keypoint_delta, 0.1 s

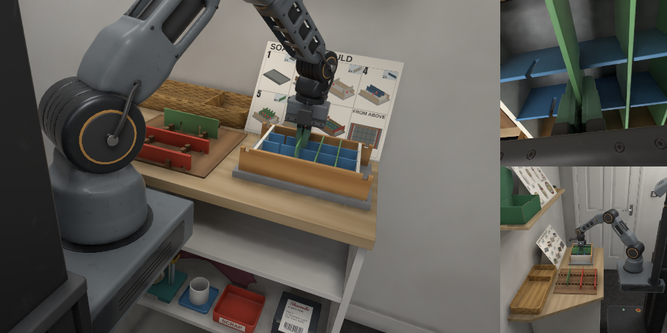R 165 327 804, 0 100 0, 95 0 -31, 3. Base. Camera 415, 5 46 89, 99 -11 0

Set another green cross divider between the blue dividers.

R501500498505500499496500502 B500500500
